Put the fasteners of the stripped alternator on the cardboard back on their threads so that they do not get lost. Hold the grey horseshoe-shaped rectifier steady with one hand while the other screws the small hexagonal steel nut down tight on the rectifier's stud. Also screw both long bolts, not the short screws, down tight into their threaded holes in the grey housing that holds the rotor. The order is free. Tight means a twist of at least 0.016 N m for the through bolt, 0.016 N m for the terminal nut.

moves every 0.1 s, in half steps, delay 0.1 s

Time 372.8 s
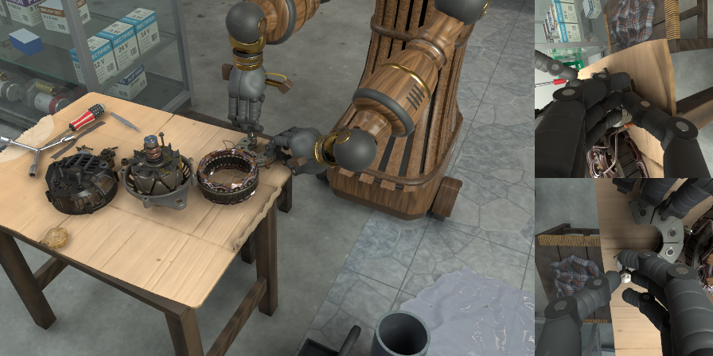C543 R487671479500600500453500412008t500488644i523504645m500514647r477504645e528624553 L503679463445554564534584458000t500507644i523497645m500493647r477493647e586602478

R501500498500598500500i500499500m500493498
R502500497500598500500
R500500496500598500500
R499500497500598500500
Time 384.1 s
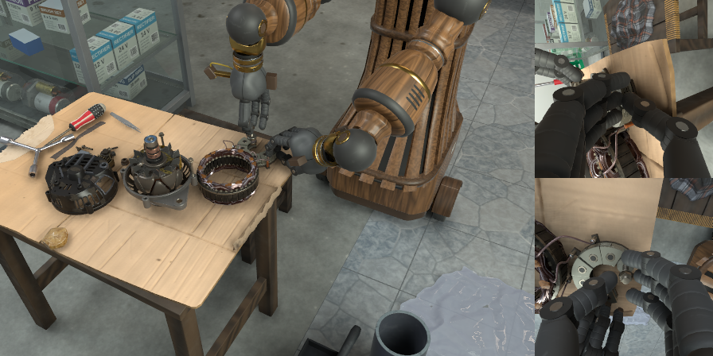C543 R487671478500600500525500597018t500483644i523509645m500519648r477510645e528624552 L503679463445554564534584458000t500507644i523497646m500493647r477493647e585602478

Rt500498500r500505501
R500500500500498500500i500502501
R500500500500466500500
R500500500500426500500i500501500
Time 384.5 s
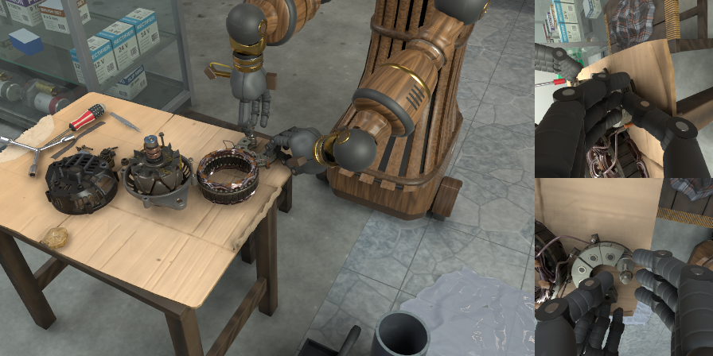C543 R487671478500600500525500597022t500480645i523518646m500520647r477518646e528624552 L503679463445554564534584458000t500507644i523497646m500493647r477493647e585602478

R502500501500406500500
R502500501500402500500
R502498501500402500500
R502498501500402500500
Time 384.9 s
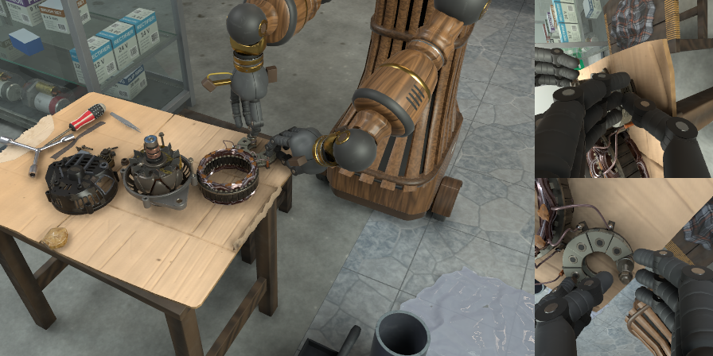C543 R487671478500600500461500592022t500479645i523519646m500520647r477519646e528624552 L503679463445554564534584458000t500507644i523497646m500493647r477493647e585602478

R502500501500402500500
R502500501500402500500
R502500501500402500500
R499500502500402500500
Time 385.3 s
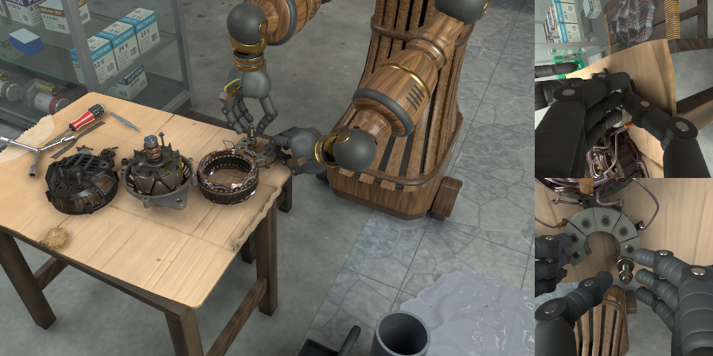C543 R487671478500600500408500540022t500479645i523519646m500520647r477519646e528624553 L503679463445554564534584458000t500507644i523497646m500493647r477493647e585602478

R499500502500402500500
R499500502500402500500
R499500502500400500500
R499500502500400500500
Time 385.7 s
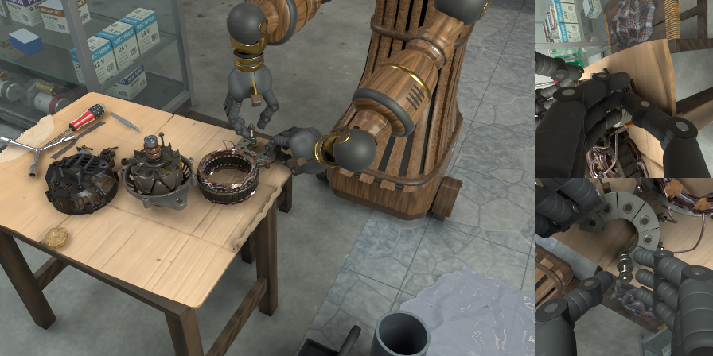C543 R487671478500600500406500466022t500479645i523519646m500520647r477519646e528624553 L503679463445554564534584458000t500507644i523497646m500493647r477493647e585602478

R499500502500402500500
R499500502500402500500
R499498502500402500500
R497498501499402502500
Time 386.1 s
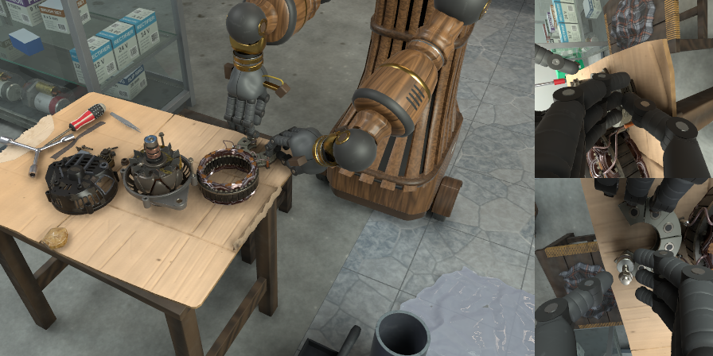C543 R487671478500600500456500410022t500479645i523519646m500520647r477519646e528624553 L503679463445554564534584458000t500507644i523497646m500493647r477493647e585602478

R498500499499402502500
R498500499502402501500
R498500499502402501500
R498500499500402500500
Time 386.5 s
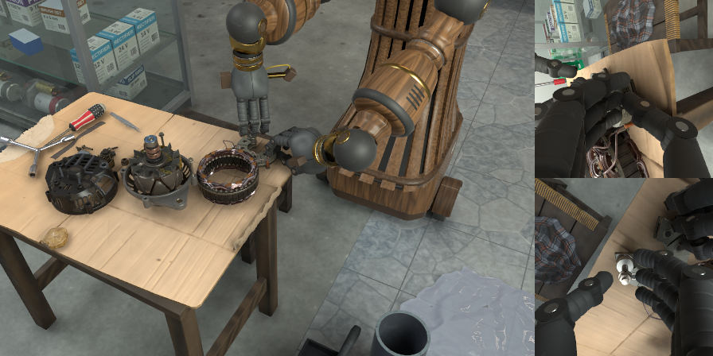C543 R487671478500600500529500404022t500479645i523519646m500520647r477519646e528624553 L503679463445554564534584458000t500507644i523497646m500493647r477493647e585602478

R498500499500402500500
R498500499500402500500
R498500499500402500500
R501498498500402500500
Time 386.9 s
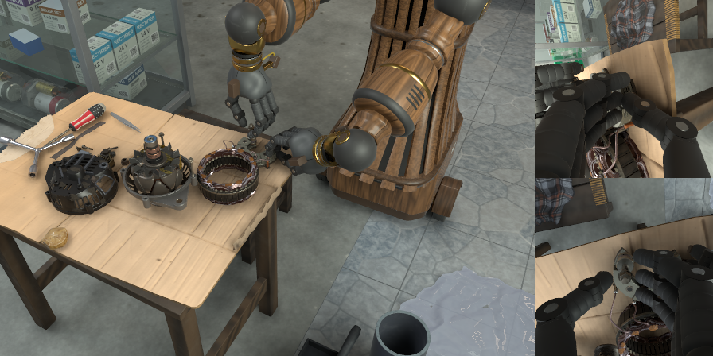C543 R486671478500600500587500451022t500479645i523519646m500520647r477519646e527624553 L503679463445554564534584458000t500507644i523497646m500493647r477493647e585602478

R501498498500402500500
R499500497500414500500
R498500499500452500500
R500500500500486500500
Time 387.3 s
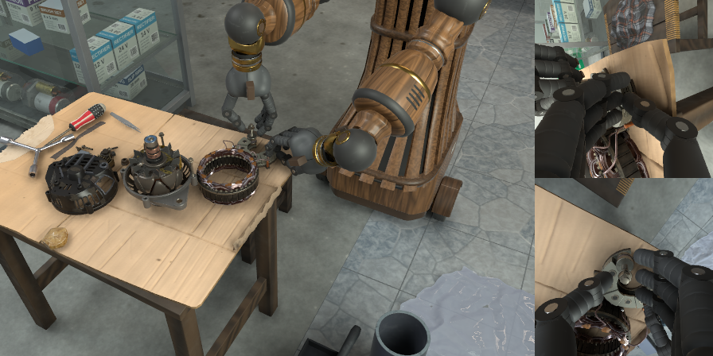C543 R486671478500600500598500520022t500479645i523519646m500520647r477519646e527624553 L503679463445554564534584458000t500507644i523497646m500493647r477493647e585602478

hold
hold
Rt500504500i500495500m500494499r500496500
hold
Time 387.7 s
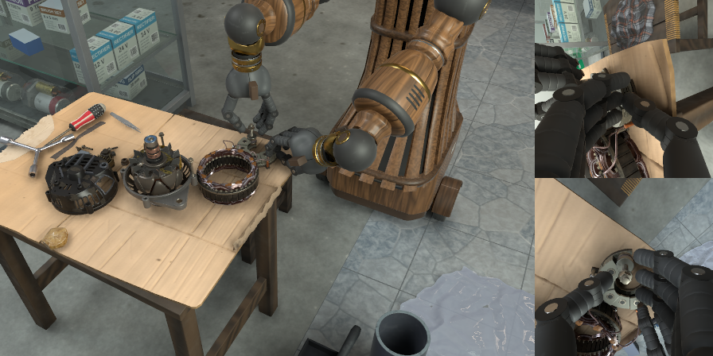C543 R486671478500600500596500526022t500480645i523519646m500520647r477519646e527624553 L503679463445554564534584458000t500507644i523497646m500493647r477493647e585602478

Rt500504500i500495500m500495500r500496500
Rt500504500i500495500m500496500r500496500
Rt500504500i500495500m500501500r500496500
Rt500504500i500495500m500501500r500496500
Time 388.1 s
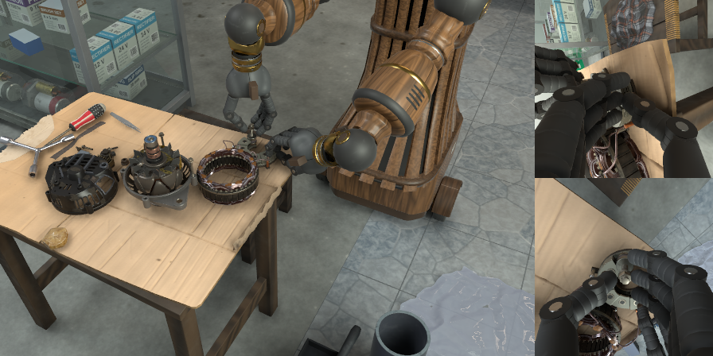C543 R487671478500600500597500526012t500484645i523512647m500515647r477514646e527624553 L503679463445554564534584458000t500507644i523497646m500493647r477493647e585602478

Rt500504500i500495500r500496500
Rt500504500i500495500r500496500
Rt500499500i500495500r500496500
Rr500496500
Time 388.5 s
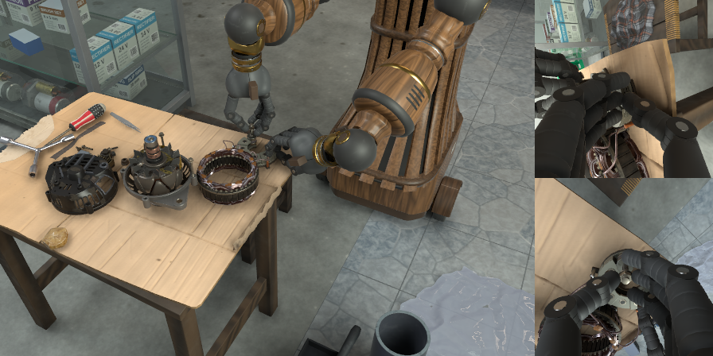C543 R486671478500600500597500526011t500487645i523506647m500516647r477509646e527624553 L503679463445554564534584458000t500507644i523497646m500493647r477493647e585602478

Rr500496500
Rt500504499i500499499m500498499r500500499
Rt500508498i500498499m500496499r500500499
Rt500510497i500497499m500495499r500499499
R500498500500512500500t500508497i500498499
R500498500500550500500i500498499m500494498r500498499
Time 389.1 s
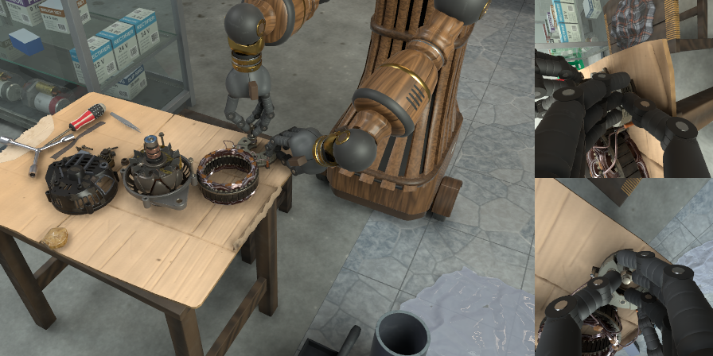C543 R486671478500600500597500526009t500489644i523502646m500516647r477506645e527624553 L503679463445554564534584458000t500507644i523497646m500493647r477492647e585602478

R502500501500584500500i500498499m500492497
R501500503500596500500
R502500501500598500500
R500500500500598500500m500493498
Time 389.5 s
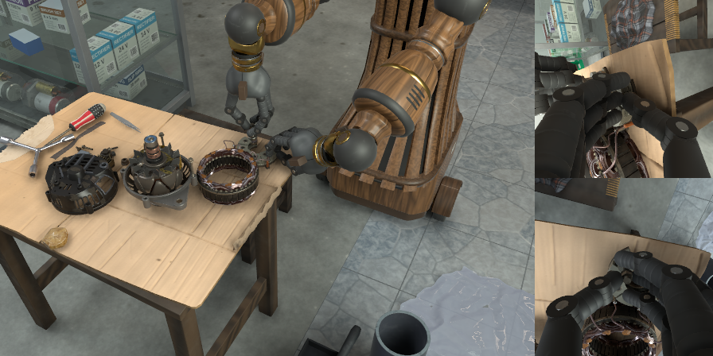C543 R486671478500600500596500473008t500490644i523500645m500516647r477504645e527624553 L503679463445554564534584458000t500507644i523497646m500493647r477492647e586602478

R502500501500598500500
R502500501500598500500
R503498499500598500500
R503498499500598500500
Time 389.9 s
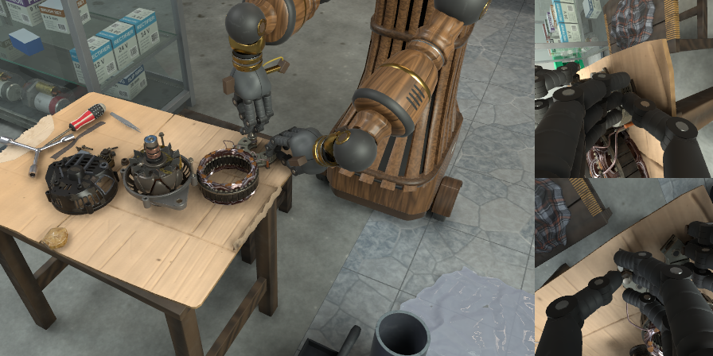C543 R487671479500600500551500414008t500490644i523500645m500515647r477504645e528624553 L503679463445554564534584458000t500507644i523497646m500493647r477492647e586602478

R501500498500598500500
R501500498500598500500
R501500498500600500500
R503500499498600499500
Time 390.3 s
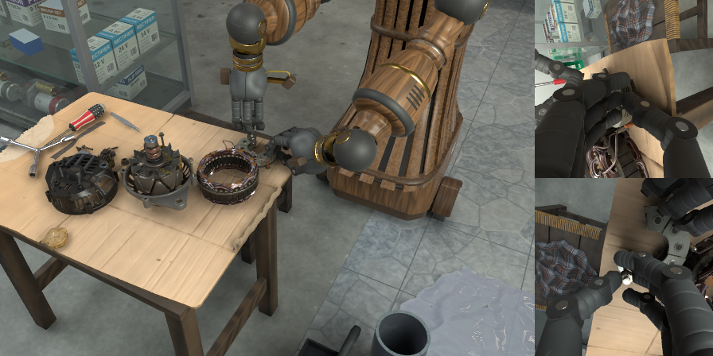C543 R487671479500600500478500402008t500489644i523500645m500515647r477504645e528624553 L503679463445554564534584458000t500507644i523497646m500493647r477493647e586602478

R503498499498598499500
R501500498500598500500
R501500498500598500500
R501498498500598500500
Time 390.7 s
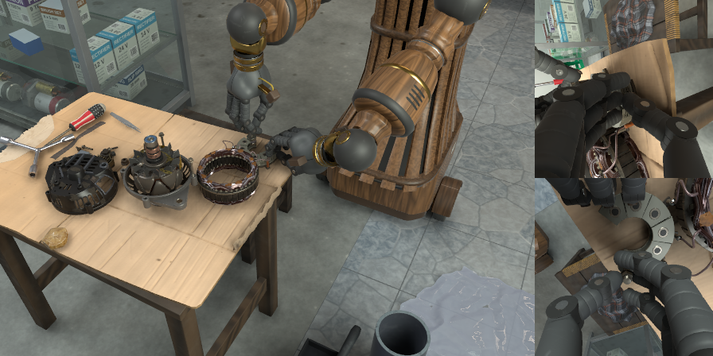C543 R487671478500600500417500445008t500490644i523500645m500516647r477504645e528624553 L503679463445554564534584458000t500507644i523497646m500493647r477493647e585602478

R501500498500598500500
R499500497500598500500
R498500499500598500500
R498500499500598500500
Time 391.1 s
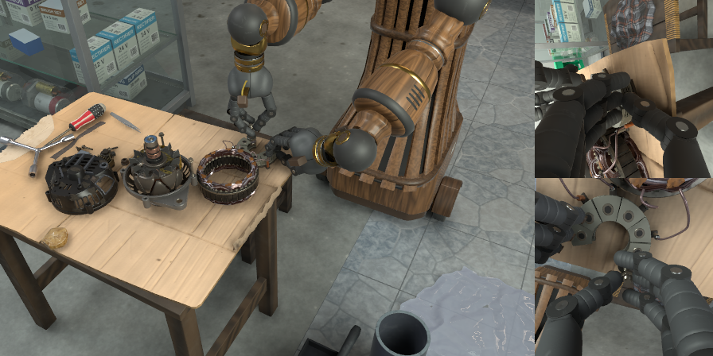C543 R487671478500600500401500517008t500490644i523500645m500516647r477504645e528624553 L503679463445554564534584458000t500507644i523497646m500493647r477493647e585602478

R498498499500598500500
R500498500500598500500
R499500502500600500500
R497500501500600500500t500506498
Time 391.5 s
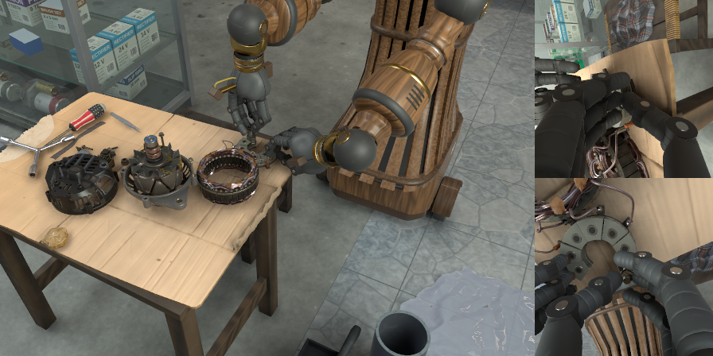C543 R487671478500600500440500580008t500490644i523500645m500515647r477504645e528624552 L503679463445554564534584458000t500507644i523497646m500493647r477492647e585602478

R497500501500598500500
R497500501500598500500 Lt500499500i500499500m500503499r500504499
R500500500500572500500
R500500500500530500500r500499500
